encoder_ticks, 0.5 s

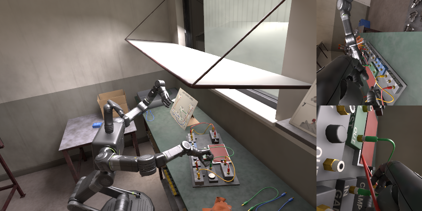R joints 114 28 -113 78 50 -43 13, 742 -169 75, 54 -49 -68, 67 74 0, 13, tips 18 27 106, 17 67 108, 6 44 76, -11 40 68, -21 39 59. L joints 97 60 -36 82 113 -102 -77, 507 346 281, 52 -11 -85, 20 98 0, 14, tips 17 -27 106, 17 -67 108, 6 -43 74, -10 -40 67, -21 -39 60. Torso joints 173. Base. Camera 532 -1189 1025, -7 90 -42, 99 2 -13
3346,2362,758,2940,2616,1555,2196,13,18,27,106,17,67,108,6,44,76,-11,40,68,-21,39,59,3151,2727,1633,2978,3336,887,1171,14,17,-27,106,17,-67,108,6,-43,74,-10,-40,67,-21,-39,60,173,0,0,2048

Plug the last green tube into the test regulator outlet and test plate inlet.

3462,2338,815,2960,2746,1422,2176,14,18,27,107,17,67,108,6,44,75,-10,40,66,-21,39,59,3143,2730,1633,2981,3337,891,1168,14,17,-26,107,17,-67,108,6,-43,75,-11,-40,67,-21,-39,59,175,0,0,2048
